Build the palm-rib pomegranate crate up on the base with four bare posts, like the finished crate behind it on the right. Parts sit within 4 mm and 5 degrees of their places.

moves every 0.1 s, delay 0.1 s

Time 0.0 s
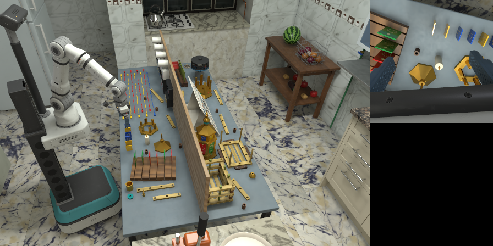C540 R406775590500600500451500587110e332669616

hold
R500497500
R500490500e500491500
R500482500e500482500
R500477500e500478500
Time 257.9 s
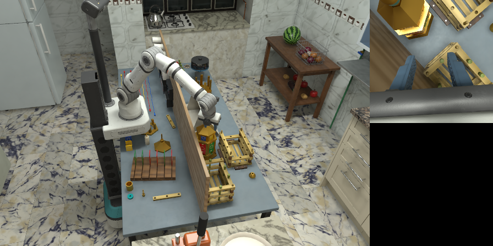C540 R532754553515595528589500454046e455669591

R452478467500520500500
R450491466500519500500
R451504466500518501500
R456521468499516501500
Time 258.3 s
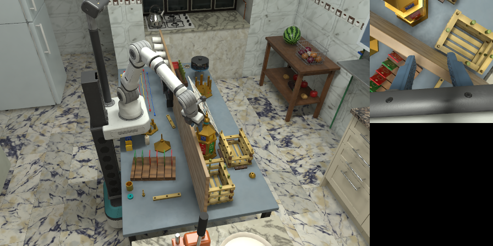C540 R511744538523595523571500430046e440662591

R462535470499515501500
R468546472500514501500
R473553474500512501500
R477556475499511501500
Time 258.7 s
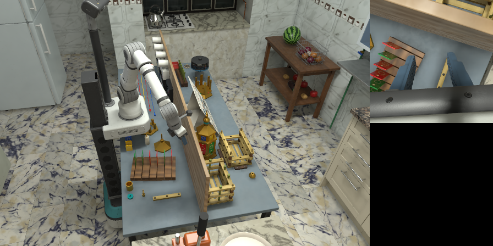C540 R494757525527595518553501415046e435663586

R478557477499511501500
R479557477499510500500
R480557477499510500500
R481558477500510501500
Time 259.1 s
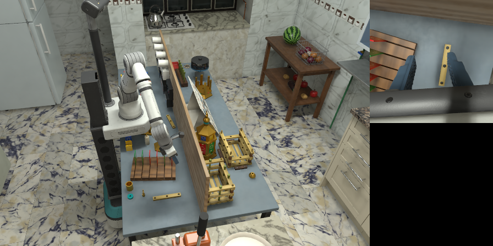C540 R485782514529595513539500408046e436671573

R482558479500510501500
R483558481499509500500
R485555483499508500500
R489549488499505500500
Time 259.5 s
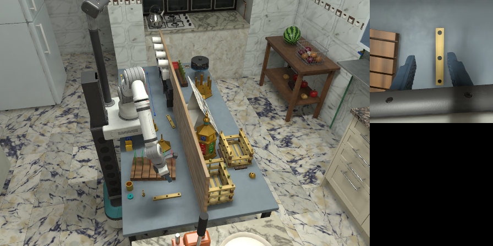C540 R477807505530595509525501403046e436684558

R494541493499503500500
R497529497
R499518499500501500500
R500509500
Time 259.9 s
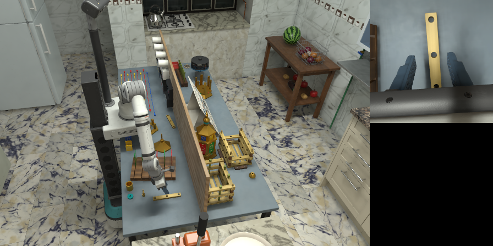C540 R474825501530595506520500402046e437695549

hold
hold
hold
R500509500
